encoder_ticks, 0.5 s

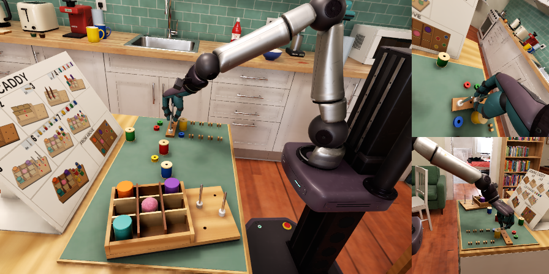R joints 41 20 35 104 -54 36 66, 556 -149 912, 1 -2 -100, 78 -63 2, 7, tips 15 33 124, 24 56 126, 7 55 125, -10 41 57, -22 41 51. Torso joints 546. Base. Camera 551 626 1310, -13 -84 -52, -99 10 10
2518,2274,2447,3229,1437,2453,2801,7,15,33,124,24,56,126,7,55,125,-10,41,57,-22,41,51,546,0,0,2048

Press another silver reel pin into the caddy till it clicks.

2617,2169,2564,3227,1653,2462,2531,0,16,44,121,23,49,124,6,50,123,-10,43,56,-21,41,51,546,0,0,2048
